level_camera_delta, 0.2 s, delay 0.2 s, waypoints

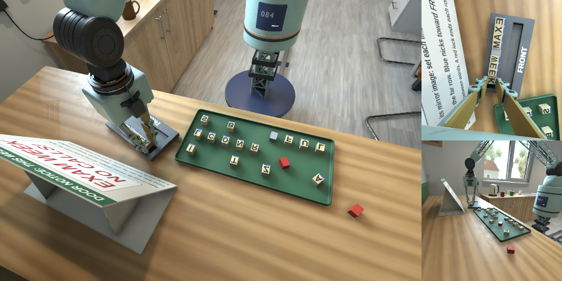R -226 545 369, 0 100 0, 63 0 78, 27. Camera 592, -4 83 56, 100 5 0

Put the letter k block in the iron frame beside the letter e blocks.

R497503503500500500490
